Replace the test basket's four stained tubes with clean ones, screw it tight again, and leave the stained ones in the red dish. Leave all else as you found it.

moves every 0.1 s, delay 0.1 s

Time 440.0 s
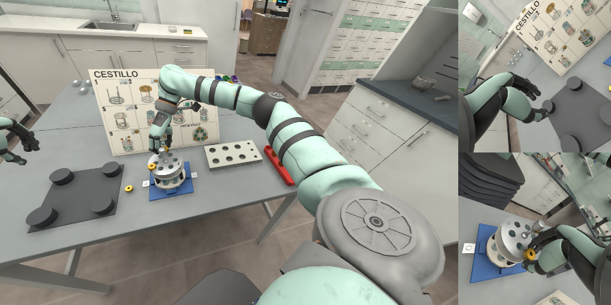C545 R455596344499600499459499409022t513522604i520557605m506556605e531553339 L394574312500600500528500404028t513481605i520441606m505440606e385515218

hold
hold
hold
Rt500503500i500497500m500497500
Rt500505500i500495500m500495500
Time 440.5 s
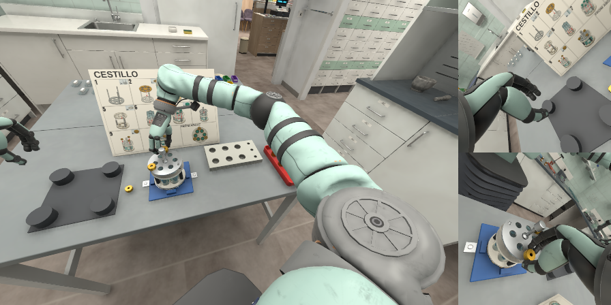C545 R455596343499600500460499408022t513522604i520557605m506556605e529553338 L393574313500600500528500404028t513481605i520441606m505440606e385515218

R501499499500501500500i500495500
R501499499500505500500t500502499i500499499m500500499
R501499499500522499500t501506498i499498499m500499499
R501499499500540499500t501511497i499496498m499497498
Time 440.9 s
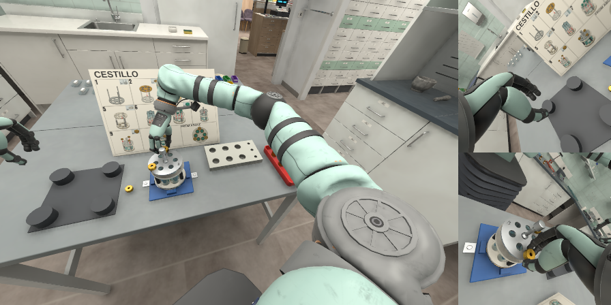C545 R455596344500600500457500410017t512524605i520554606m506554605e530553339 L393574313500600500528500404028t513481605i520441606m505440606e385515218

R502498499500549500500
R502498499500551501500i499495499m500496499
R501498498500551501500t503509498
R500498498500551501500i499494499
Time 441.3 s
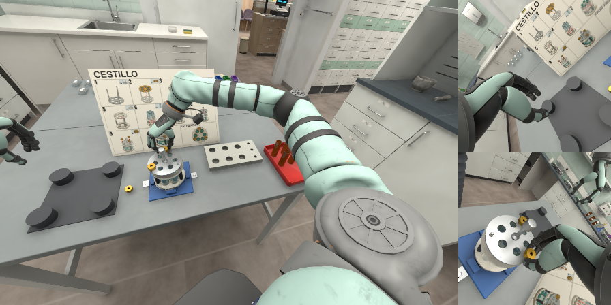C545 R455596343501600500410501457015t512526604i520554605m505553604e546550340 L393574312500600500528500404028t513481605i520441606m505440606e385515218

R500498498500551501500
R500498497500550501500
R500498497500551501500
R500498498501548501500
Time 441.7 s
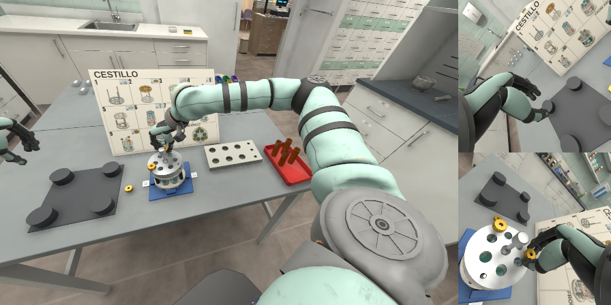C545 R455596343501600499405501532015t512525604i520553605m506553605e550540339 L393574313500600500528500404028t513481605i520441606m505440606e385515218

R499497498501530500500
R499497499501510500500
R500498499
hold
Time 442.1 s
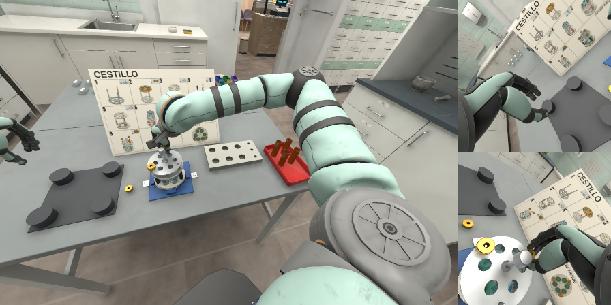C545 R455596343500600500429500570015t512525604i520553605m506553605e545537339 L393574313500600500528500404028t513481605i520441606m505440606e385515218

Rt503507498i499496499m500497499
Rt501502500i500499500m500499500
R499498498500495500500t500499500i500501500m500501500
R500498498500477500500t500499500i500501500m500501500
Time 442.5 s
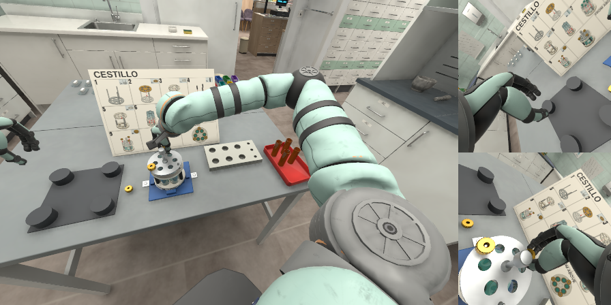C545 R455596343500600500429500570016t512525604i520554606m506553605e545537339 L393574313500600500528500404028t513481605i520441606m505440606e385515218

R501499499500459499500t500499500i500502500m500502500
R501499500500451500500t500499500i500503500m500502500
R501498500500450501500t500499500i500502500
R500498501500450501500
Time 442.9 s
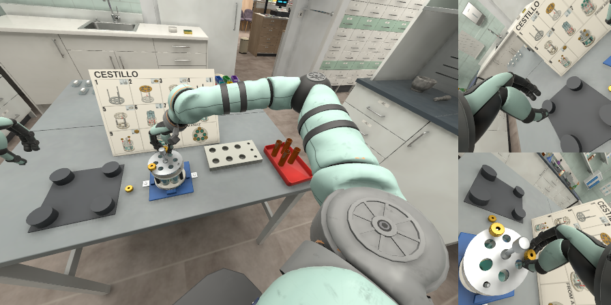C545 R455596343501600500403501525020t512523605i520556606m506556605e551540339 L393574313500600500528500404028t513481605i520441606m505440606e385515218

R500499500499449500500
R500499499499449500500t501499500
R500498498499449500500
R500498498499449500500
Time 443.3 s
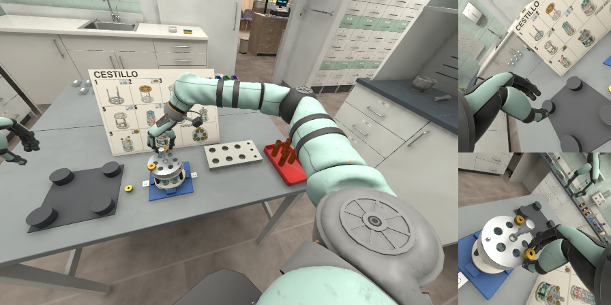C545 R455596344500600500413501451022t512522605i520557606m506556605e545549340 L393574313500600500528500404028t513481605i520441606m505440606e385515218

R500499498500453500500
R500498498500471500500
R500498498500489499500
hold
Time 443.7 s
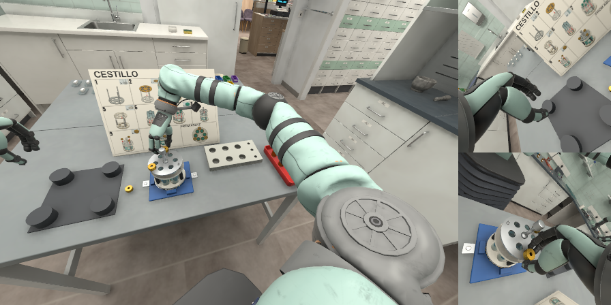C545 R455596344499600499459499409022t512522605i520557606m506556605e530553338 L394574312500600500528500404028t513481605i520441606m505440606e385515218

hold
hold
hold
Rt500505500i500494500m500495500
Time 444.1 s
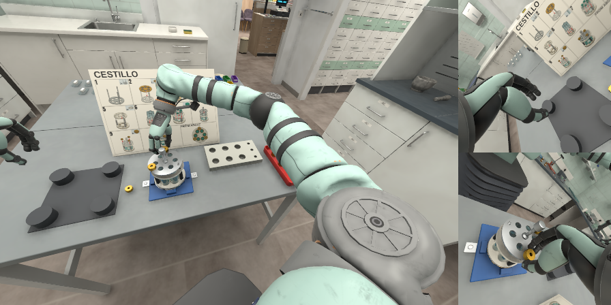C545 R455596343500600499461500408022t512522605i520557606m506556605e528553338 L393574313500600500528500404028t513481605i520441606m505440606e385515218

R501499499500501500500t501505499i500497499m500498499
Rt500502500i500497500m500498500
R501499499501504500500t500502500i499497500m500499500
R501498499501522500500t501506499i499495499m500496499
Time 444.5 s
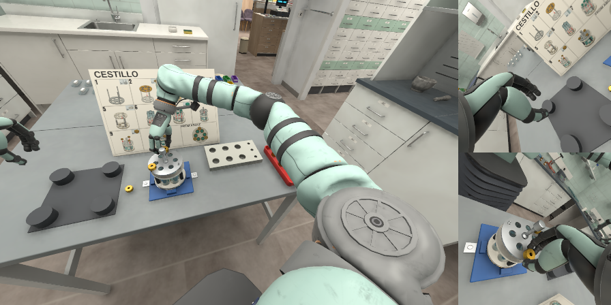C545 R455596343500600500459500409018t513524605i520555606m506554605e529553338 L393574313500600500528500404028t513481605i520441606m505440606e385515218

R501498499500541500500t501511497i499494498m500495498
R502499499500549501500t502512497i499494498
R502498499500551501500i499493498m499496499
R502498498500551501500t503511497
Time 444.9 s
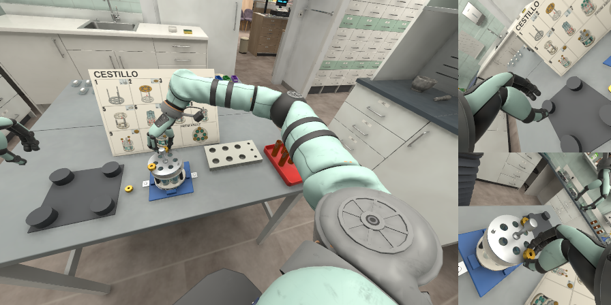C545 R455596343501600501415501448014t511525604i520553605m506552605e542552340 L393574312500600500528500404028t513481605i520441606m505440606e385515218

R501498498500551501500e519474498
R500498497499551501500
R500498497499551501500
R500498497500551501500
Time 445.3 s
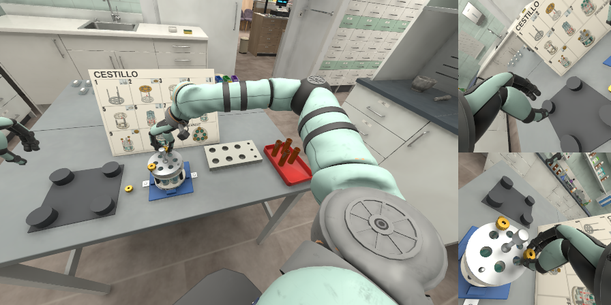C545 R455596343501600499403501523014t511526604i521553606m505552605e551542339 L393574313500600500528500404028t513481605i520441606m505440606e385515218

R499498498501547501500
R499498498501530501500
R499497498
hold
